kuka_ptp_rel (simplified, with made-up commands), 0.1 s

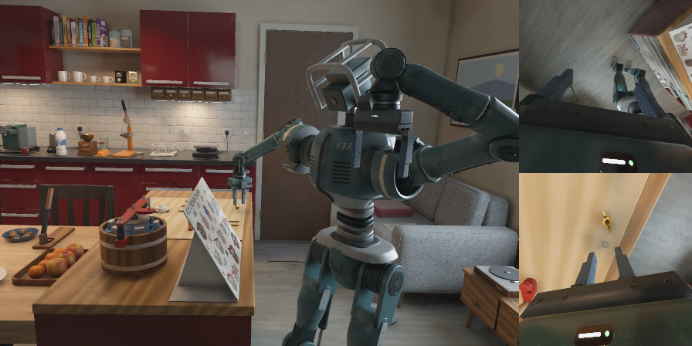R joints 76 133 -110 94 -81 59 51, 31 -661 59, 0 -1 -100, -100 7 0, 34. L joints 155 67 -117 108 -56 115 -137, 322 338 425, 0 0 -100, 0 -100 0, 110. Torso joints 481. Base. Camera 987 837 564, -57 -80 -20, -82 58 3

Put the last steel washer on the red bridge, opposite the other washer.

R: PTP_REL {A1 0.35, A2 -0.42, A3 -1.01, A4 -0.41, A5 -0.05, A6 -0.74, A7 -0.06}
